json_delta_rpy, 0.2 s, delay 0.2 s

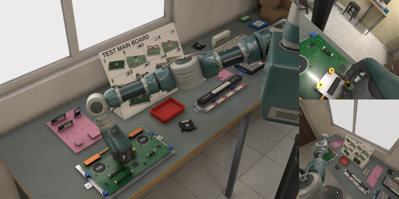R 539 159 851, 8 -4 -100, -91 42 -9, 16, tips 15 31 124, 24 62 125, 6 62 125, -10 40 66, -22 40 59. Base. Camera 189 948 1802, 23 -75 -63, -96 -29 0

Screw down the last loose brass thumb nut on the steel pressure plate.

{"arm": {"position": {"x": -1.4, "y": 0.1, "z": -0.5}, "rotation": {"roll": -0.1, "pitch": 0.0, "yaw": -7.8}, "grip": 0.06, "thumb": {"thumb_x": -0.9, "thumb_y": 1.9, "thumb_z": 0.1}, "index": {"index_x": 0.1, "index_y": -0.9, "index_z": 0.1}, "middle": {"middle_x": 0.0, "middle_y": -1.9, "middle_z": 0.2}}}
